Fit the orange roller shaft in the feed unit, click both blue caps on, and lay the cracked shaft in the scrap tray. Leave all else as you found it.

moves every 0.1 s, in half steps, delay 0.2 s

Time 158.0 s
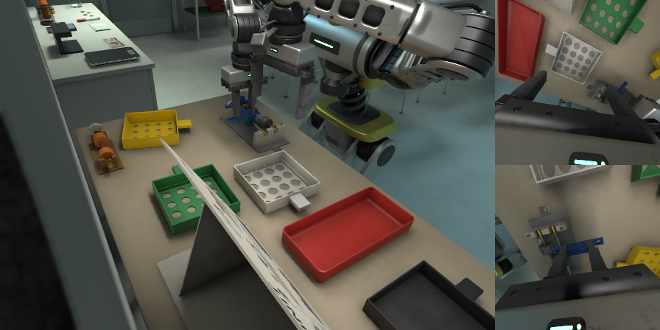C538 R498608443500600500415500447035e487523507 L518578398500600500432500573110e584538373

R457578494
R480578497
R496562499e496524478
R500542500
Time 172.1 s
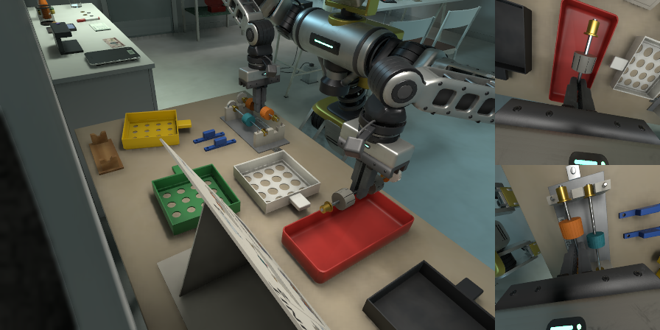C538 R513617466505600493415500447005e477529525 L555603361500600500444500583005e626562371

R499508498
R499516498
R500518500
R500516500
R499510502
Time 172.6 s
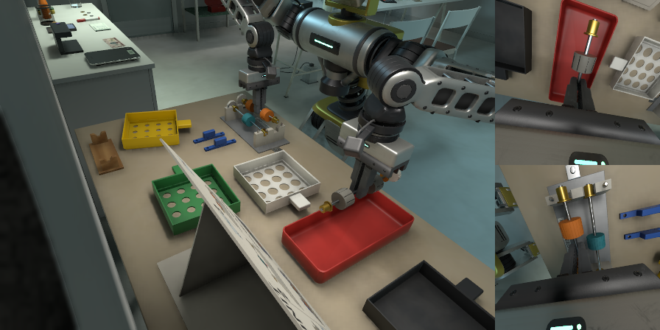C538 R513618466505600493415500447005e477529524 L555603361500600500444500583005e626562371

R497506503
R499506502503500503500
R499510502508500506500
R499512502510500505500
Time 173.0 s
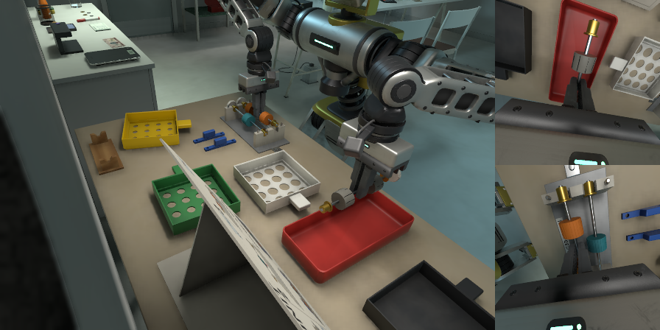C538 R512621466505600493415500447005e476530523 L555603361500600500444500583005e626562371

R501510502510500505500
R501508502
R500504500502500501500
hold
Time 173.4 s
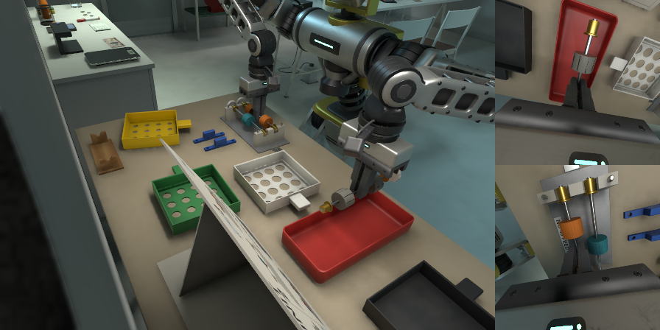C538 R512623466500600499415500447005e478530518 L555603361500600500444500583005e626562371

hold
hold
R500500500500500500510
R500500500500500500508
hold
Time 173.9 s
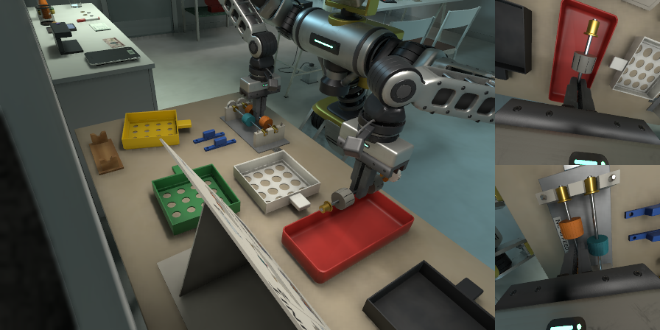C538 R512624466500600500415500447005e478530517 L555603361500600500444500583005e626562371

hold
R502488499
R502466499
R491444492
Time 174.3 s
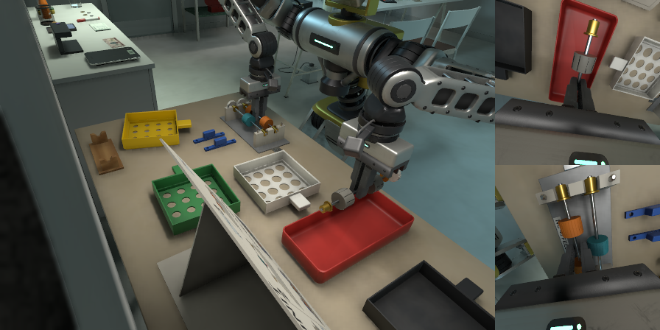C538 R512624466500600500415500447013e478530517 L555603361500600500444500583005e626562371

R478428481
R460440462e505488511
R440472442
R424498430501500502540
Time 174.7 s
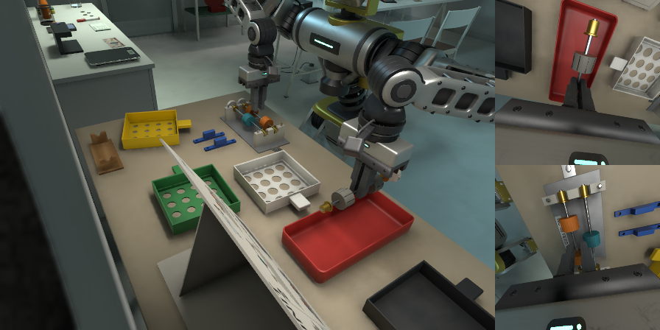C538 R510613465500600500415500447013e479527522 L555603361500600500444500583005e626562371

R420508425501500502540
R425518428500500500540
R432536436500500500511
R449548454
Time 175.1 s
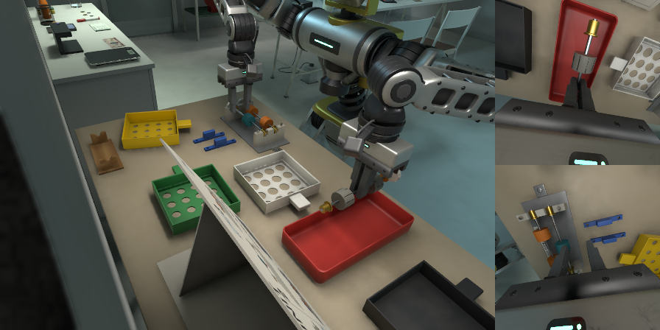C538 R496610451500600500415500447049e478531516 L555603361500600500444500583005e626562371

R474552476e498526471
R491540492
hold
hold
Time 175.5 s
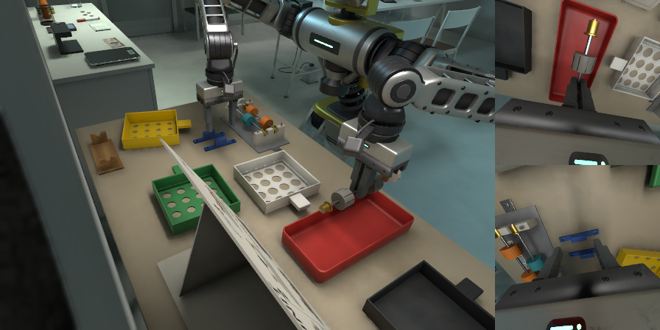C538 R485618441500600501415501447060e476539508 L555603361500600500444500583005e626562371

R500500500
hold
hold
R500522500
R500540500
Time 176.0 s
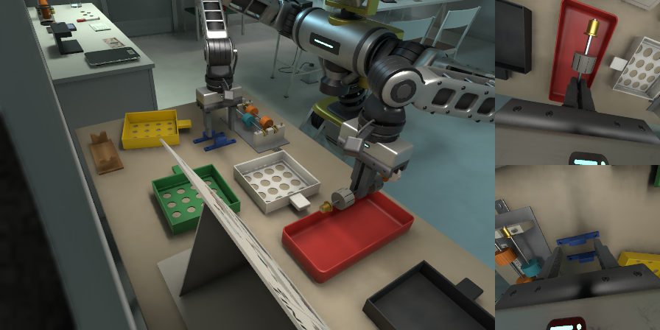C538 R485621441500600500415500447060e476540507 L555603361500600500444500583005e626562371

R500544500
R500534500
R500520500
R500506500
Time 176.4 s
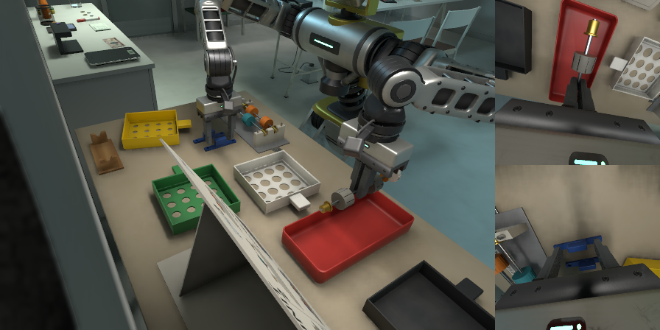C538 R485627441500600500415500447060e475543506 L555603361500600500444500583005e626562371

hold
R500500500500500500460
R500500500500500500460
R500500500500500500460
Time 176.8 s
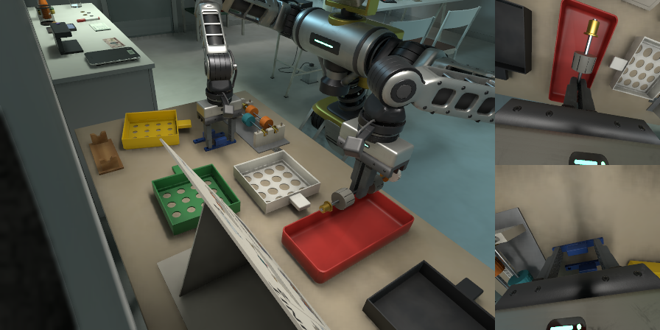C538 R485630441500600500415500447060e475544505 L555603361500600500444500583005e626562371

R502500499500500500465
hold
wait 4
R500478500
R500454500
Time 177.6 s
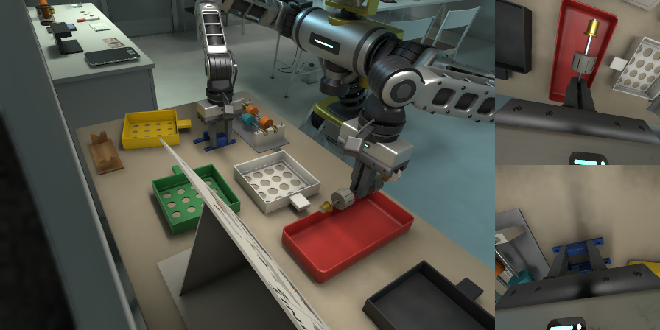C538 R485630440500600500415500447035e475544505 L555603361500600500444500583005e626562371

R502426501
R513414502
R541426507
R574452512e523456502
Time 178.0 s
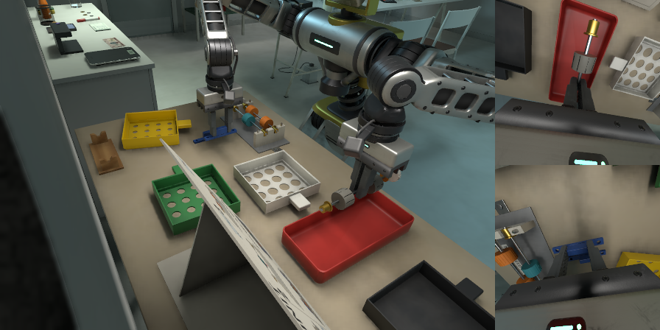C538 R486618441500600500415500447035e476540507 L555603361500600500444500583005e626562371

R596476514e528460490
R604492516e529468483
R603500516
R594504515
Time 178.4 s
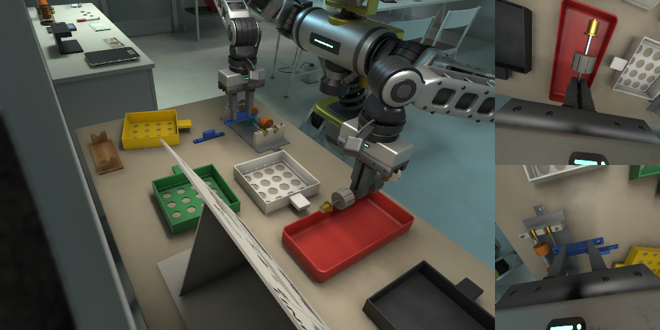C538 R499609443499600500415500447035e480531508 L555603361500600500444500583005e626562371

R567516510
R539528505
R515522502
R504508501
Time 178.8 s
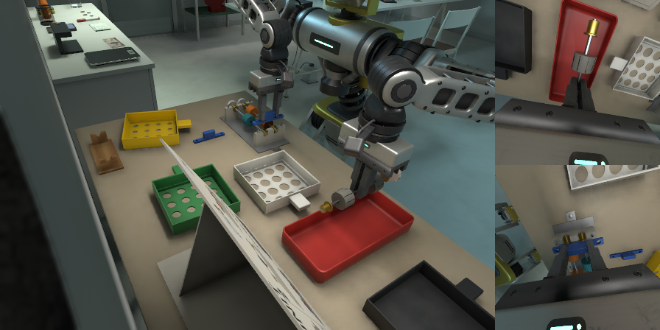C538 R519611446499600500415500447035e486527503 L555603361500600500444500583005e626562371

hold
hold
R498508501
R498516501
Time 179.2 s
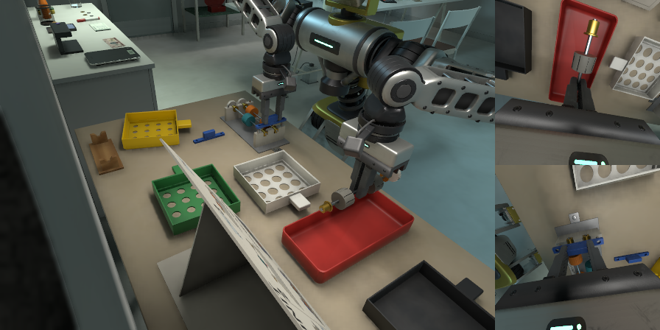C538 R520613446500600500415500447035e486528501 L555603361500600500444500583005e626562371

R500518500
R501514498
R501514498
R500516500
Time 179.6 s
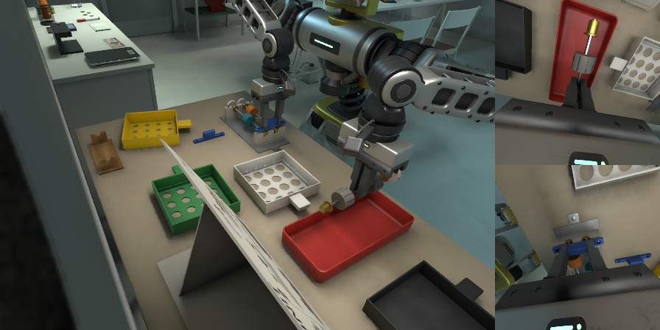C538 R520616446500600500415500447035e486529501 L555603361500600500444500583005e626562371

R500522500
R501532502
hold
R501526502502498499500
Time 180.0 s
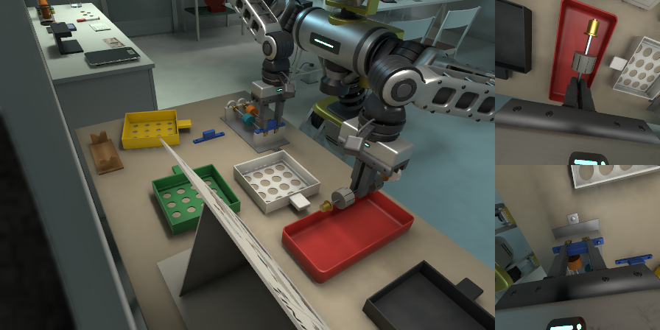C538 R520618446499600500415499447035e486530500 L555603361499600500444500583005e626562371

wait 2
R501518502
R501508502
R501502502
R501498502
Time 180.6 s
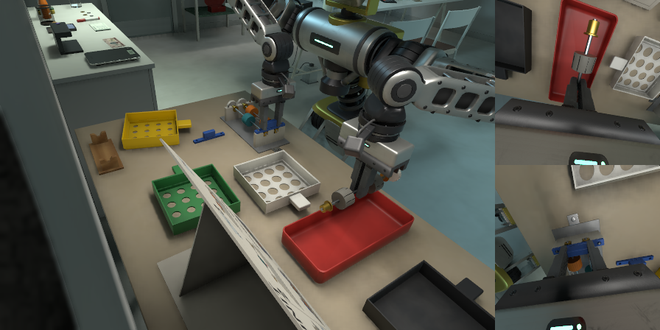C538 R520618446500600500415500447036e486530500 L555603361499600500444500583005e626562371

R501496502
hold
hold
R500500500500500500500
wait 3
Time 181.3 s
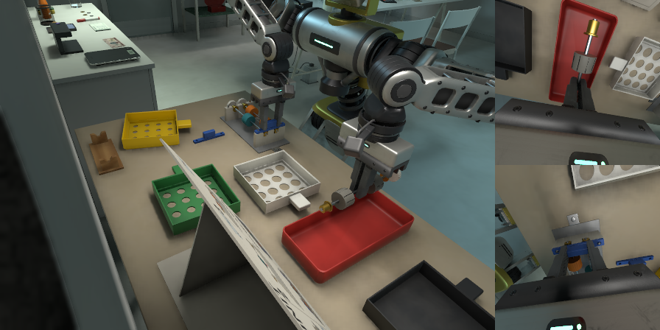C538 R520618446500600500415500447035e485530500 L555603361500600500444500583005e626562371

R500500500500500500517
hold
hold
hold
R499490502
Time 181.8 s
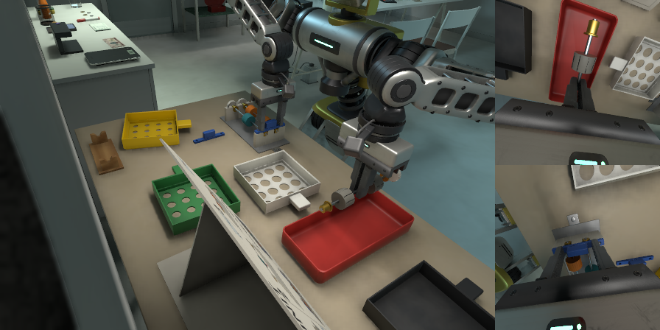C538 R520618446500600500415500447052e485530500 L555603361500600500444500583005e626562371

R497468503
R482454503
R447458505
R415474508
R396492509
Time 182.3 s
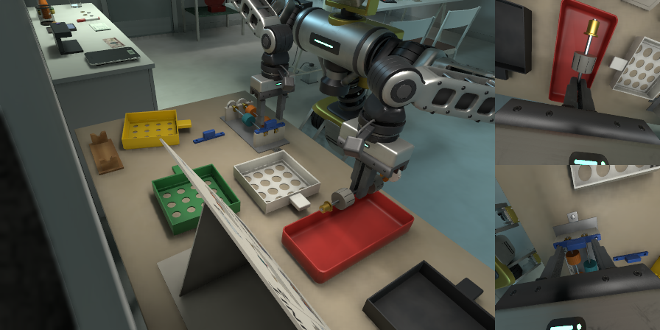C538 R518612446500600500415500447052e485528503 L555603361499600500444500583005e626562371

R392504508500500500508
R393506510
R395514510e479522529
R405530509
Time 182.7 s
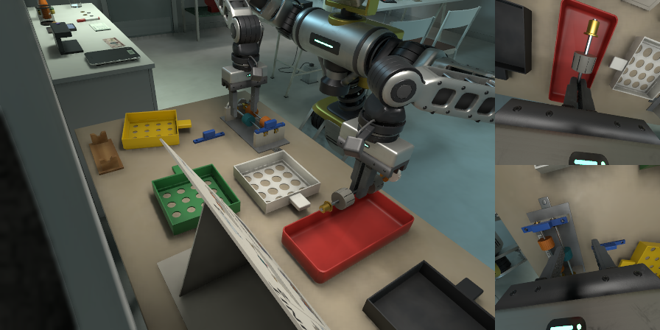C538 R501609448500600500415500447053e478532514 L555603361499600500444500583005e626562371

R425544507
R459548503
R486542502
R498524501
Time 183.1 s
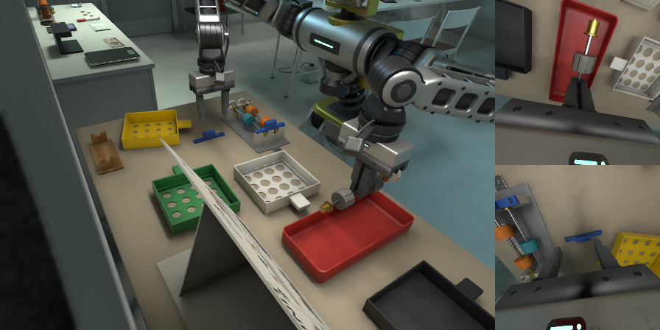C538 R478615450501600500415500447060e473538518 L555603361500600500444500583005e626562371

hold
hold
hold
hold
R500520500
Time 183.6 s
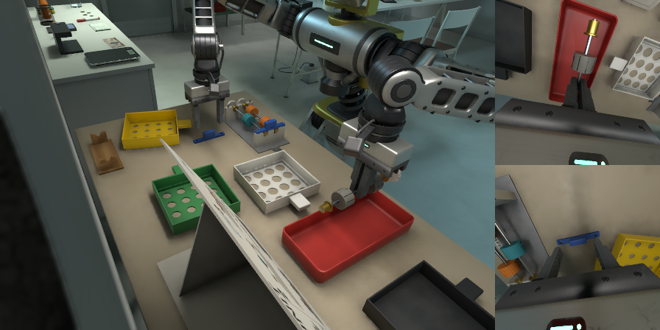C538 R476621450500600500415500447060e472541518 L555603361500600500444500583005e626562371

R500540500
R500544500
R500534500
R500518500
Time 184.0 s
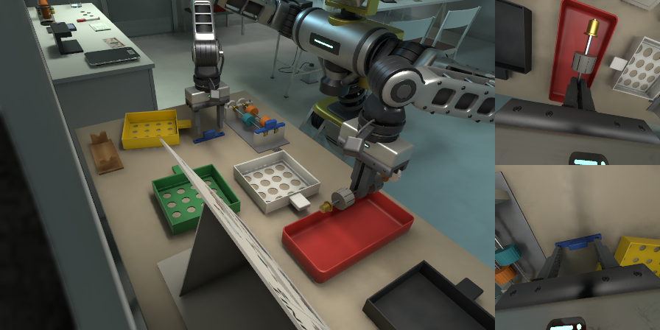C538 R476626450500600500415500447060e471543517 L555603361500600500444500583005e626562371

R500506500
hold
R500500500500500500460
R500500500500500500460
R500500500500500500460
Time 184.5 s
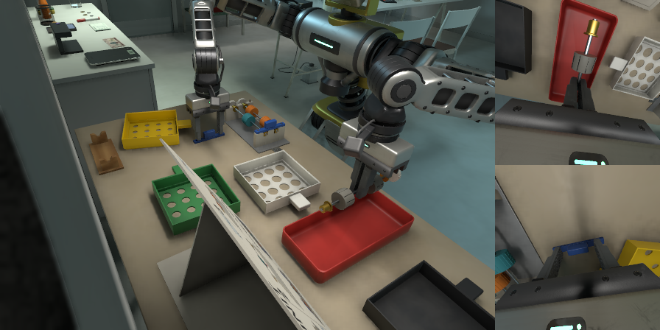C538 R476630450500600500415500447060e471545516 L555603361500600500444500583005e626562371

R500500500500500500465
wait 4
R500476500
R501450502
R504422505
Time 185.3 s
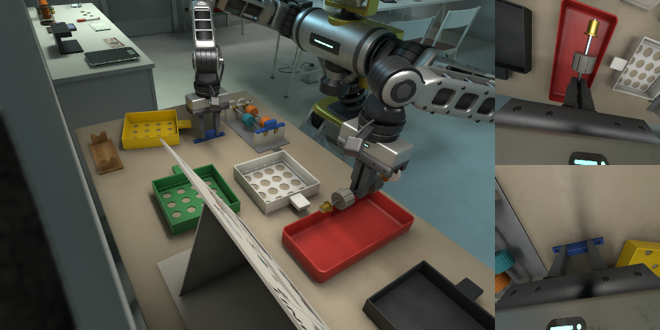C538 R476630450500600500415500447035e471545516 L555603361500600500444500583005e626562371

R510412514e515452525
R528428540
R547456570
R556480588
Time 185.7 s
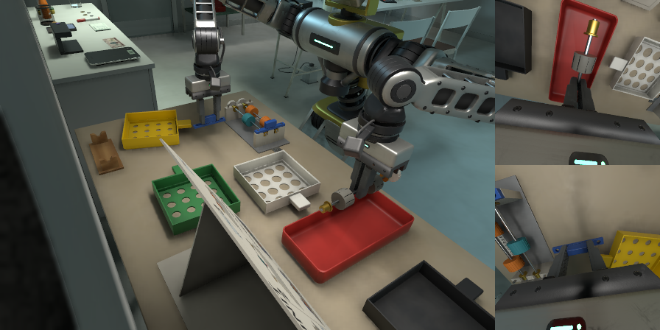C538 R477615451500600500415500447035e473538520 L555603361500600500444500583005e626562371

R560494591502500499500
R560500591
R556504586e514490569
R541516563
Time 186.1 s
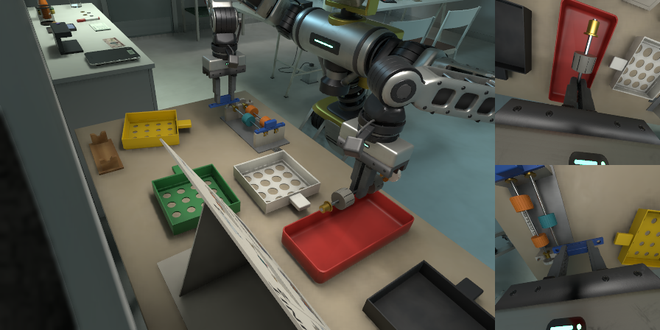C538 R488609468499600500415499447035e474532535 L555603361500600500444500583005e626562371

R526528538
R511524516
hold
hold
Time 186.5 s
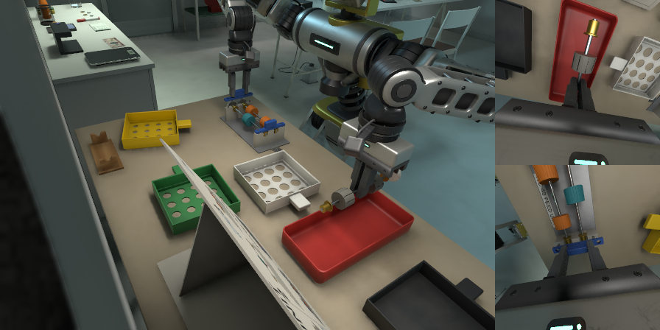C538 R497612482500600500415500447035e476532545 L555603361499600500444500583005e626562371

hold
R500508500
R500516500500498500500
R499516502
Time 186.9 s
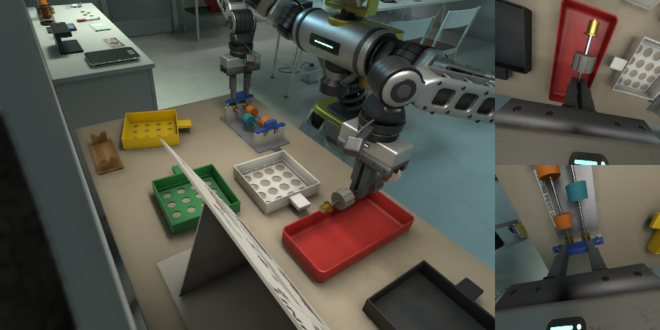C538 R497613482500600500415500447035e476532545 L555603361500600500444500583005e626562371

R499512502
R499514502
R501518502
R500522500
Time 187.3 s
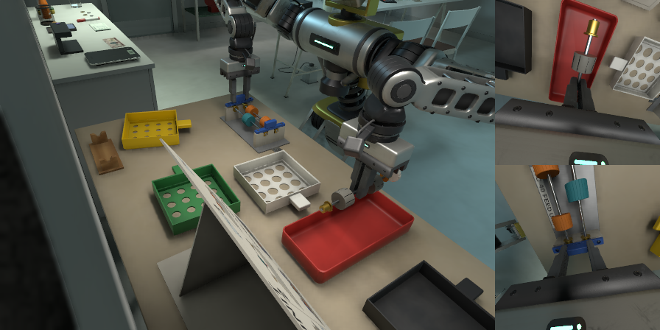C538 R497616482500600500415500447035e475534545 L555603361500600500444500583005e626562371

R501528502
hold
R501526502
hold
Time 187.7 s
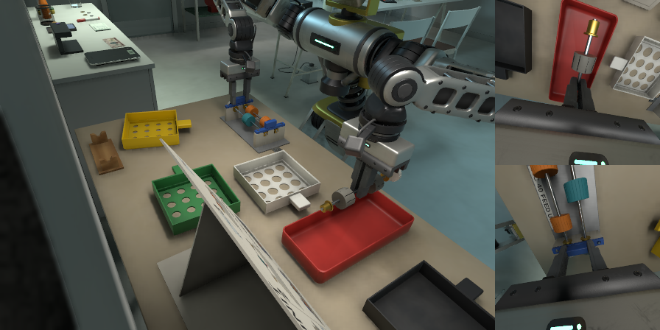C538 R497618482499600500415499447036e474534544 L555603361499600500444500583005e626562371

hold
R501516502
R501508502
R501502502
R501496502500500500500
hold
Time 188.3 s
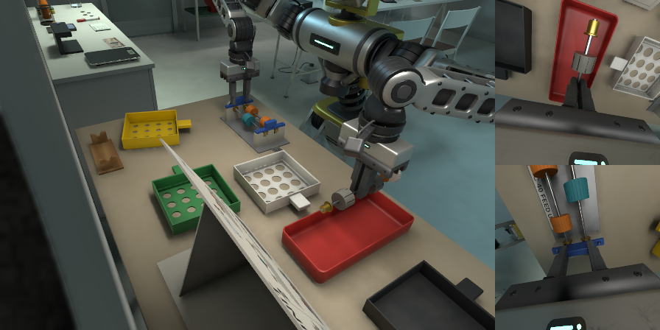C538 R497618482500600500415500447035e474535544 L555603361500600500444500583005e626562371

hold
R500500500
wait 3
R501500502500500500525
hold
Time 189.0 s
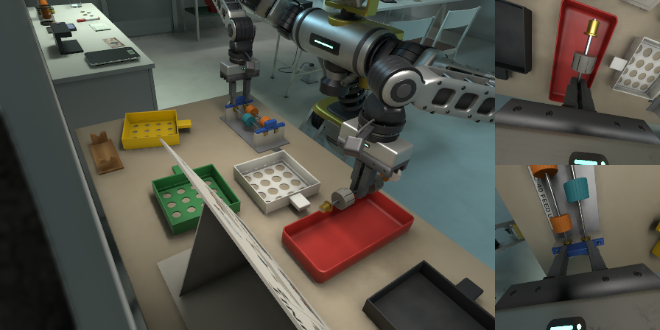C538 R497618482500600500415500447035e474535544 L555603361500600500444500583005e626562371

hold
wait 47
R500500500 L500500500
R501484502 L499518498500502500500
R502462501 L500540494500504500500
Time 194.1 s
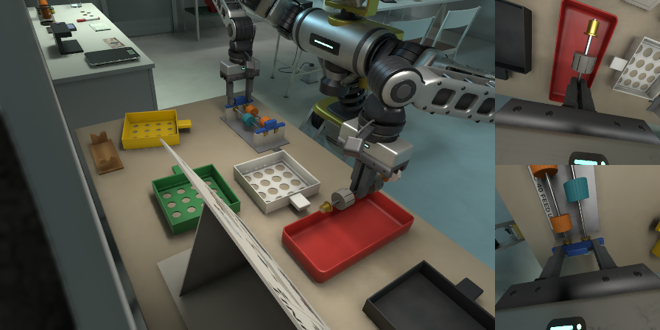C538 R497618482500600500415500447054e474535544 L555603361500600500444500583005e626562371

R500434500 L500568492500504500500
R498418499 L497586490500504500500
R498414501 L498586494
R499416502500500500530e525472522 L499572498500502500500
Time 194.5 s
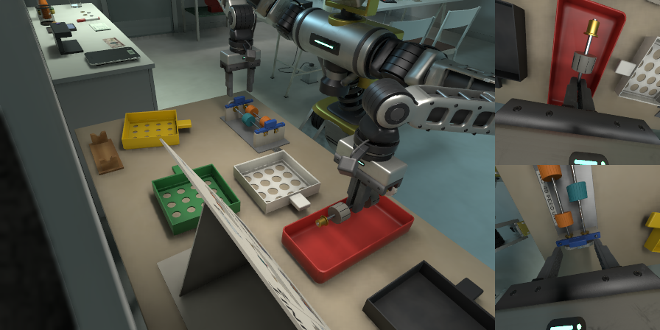C538 R497611482500600500415500447060e476532547 L555611360500600500446500584005e626564371

R499430502 L500550500
R498448501 L500532500500500500525
R498472501 L500516500
R498488501
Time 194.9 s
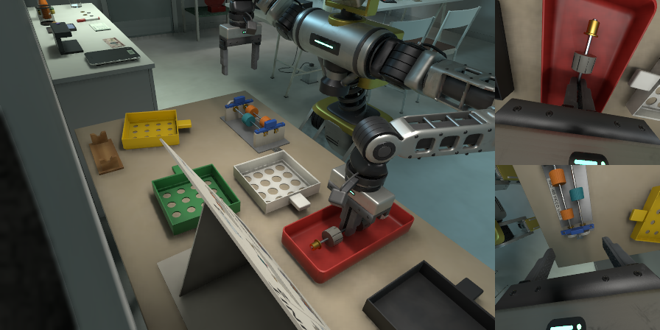C538 R497592483500600500415500447090e480527552 L555628359500600500447500585009e626566371

hold
hold
R500502500
hold
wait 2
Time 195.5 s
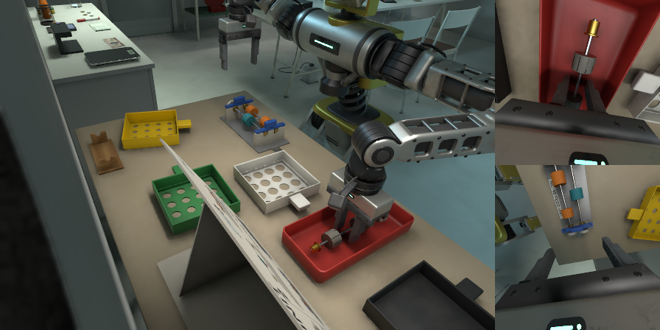C538 R497589483500600500415500447090e481527553 L555629359500600500447500585030e626566370

hold
hold
L498500499
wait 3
L500480500
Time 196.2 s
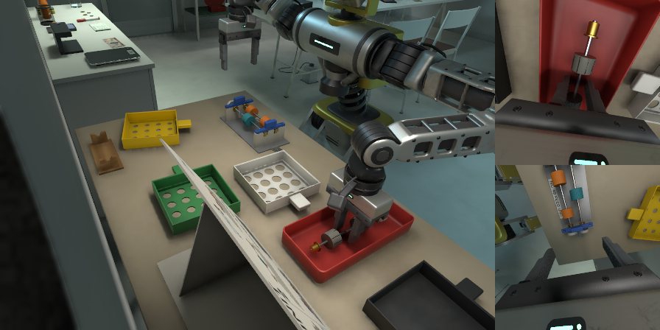C538 R497589483500600500415500447090e481527553 L555629359500600500447500585030e625566370

L500458500
L501434502
L504420505
L508410514
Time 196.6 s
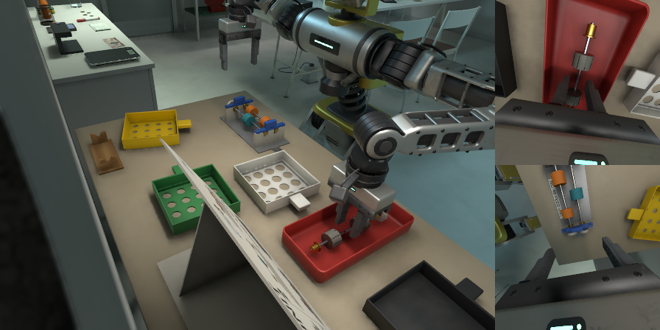C538 R497589483500600500415500447090e481527553 L555623359500600500447500585030e626566370

L513408523500500500540
L517414530500500500540
L518424532500500500540
L516440527500500500522
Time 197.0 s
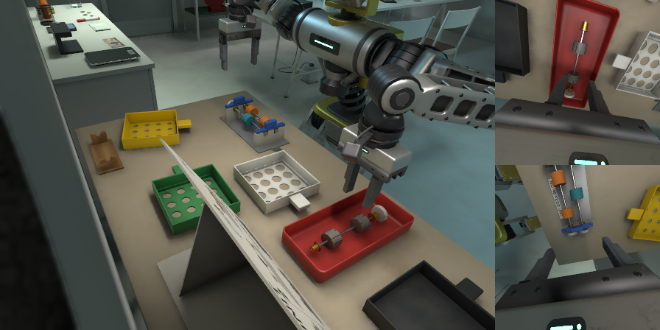C538 R497589483500600500415500447090e481527553 L557604363499600500447500585053e627564371

L510458520
L505478511
hold
hold
